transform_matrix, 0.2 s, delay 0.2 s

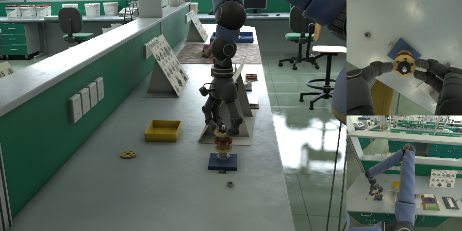R 587 -25 113, 0 0 -100, 34 -94 0, 47, tips 0 -36 161, 15 33 160, -15 34 160. Camera 898 1280 590, -11 -95 -30, -99 12 -3
matrix: 0.940 0.342 0.000 0.587 0.342 -0.940 0.001 -0.025 0.001 -0.001 -1.000 0.113; gripper: 0.047; thumb: 0.000 -0.036 0.161; index: 0.015 0.033 0.160; middle: -0.015 0.034 0.160

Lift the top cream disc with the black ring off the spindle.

matrix: 0.938 0.346 0.002 0.583 0.346 -0.938 0.003 -0.019 0.003 -0.002 -1.000 0.154; gripper: 0.032; thumb: 0.000 -0.033 0.159; index: 0.015 0.029 0.159; middle: -0.015 0.031 0.159
